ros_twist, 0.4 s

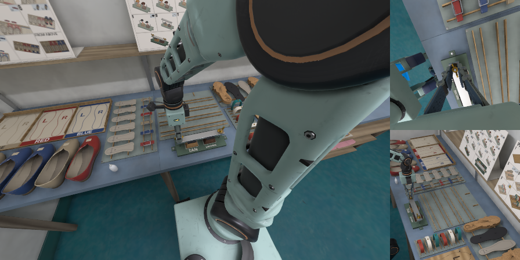R 354 101 87, 0 0 -100, 100 -3 0, 17. Base. Camera -5 116 552, 62 -16 -77, -25 -97 0

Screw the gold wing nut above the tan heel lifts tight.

twist: {linear: {x: 0.000, y: 0.000, z: 0.000}, angular: {x: 0.00, y: 0.02, z: -1.75}}
gripper: {position: 0.008}
cmd_vel: {linear: {x: 0.000, y: 0.000}, angular: {z: 0.000}}
